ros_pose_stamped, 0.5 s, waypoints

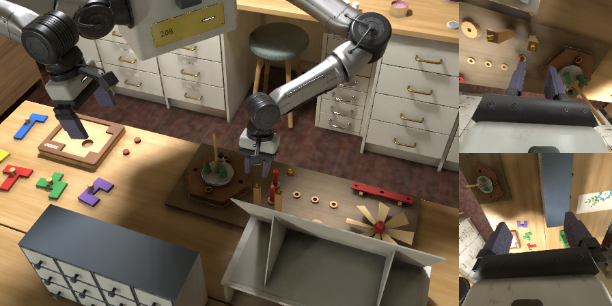R 390 -343 525, 18 12 -98, 66 -75 3, 94. L 404 20 180, 15 -17 -97, -74 -68 1, 36. Base. Camera 1169 -419 1149, -63 30 -72, 47 88 -5
right_pose: {position: {x: 0.3895, y: -0.3430, z: 0.5250}, orientation: {x: -0.929, y: -0.355, z: -0.105, w: 0.023}}
right_gripper: {position: 0.0940}
left_pose: {position: {x: 0.4040, y: 0.0199, z: 0.1805}, orientation: {x: 0.910, y: -0.398, z: 0.103, w: 0.050}}
left_gripper: {position: 0.0361}
base: {forward: 0.0000, left: 0.0000, turn_left: 0.000}

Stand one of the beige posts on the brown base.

right_pose: {position: {x: 0.3893, y: -0.3431, z: 0.5256}, orientation: {x: -0.929, y: -0.355, z: -0.105, w: 0.023}}
left_pose: {position: {x: 0.4367, y: 0.0020, z: 0.1640}, orientation: {x: 0.899, y: -0.422, z: 0.111, w: 0.051}}
base: {forward: -0.0002, left: -0.0002, turn_left: 0.000}
